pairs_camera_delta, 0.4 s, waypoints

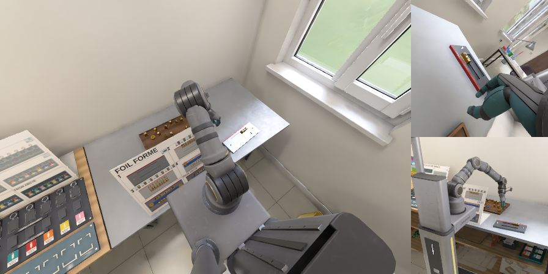R 52 -78 861, 1 53 85, 83 47 -31, 13, tips 13 21 105, 13 57 105, 5 36 60. Base. Head -34 58. Camera 765, 0 -54 -84

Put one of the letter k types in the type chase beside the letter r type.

position x=-140 y=-3 z=+14 rotation rx=-0.5 ry=-7.2 rz=-10.2 grip=-1 thumb thumb_x=-1 thumb_y=+1 thumb_z=+0 index index_x=+0 index_y=+0 index_z=+0 middle middle_x=+0 middle_y=+0 middle_z=+3 | base forward=+0 left=+0 turn_left=+0.0
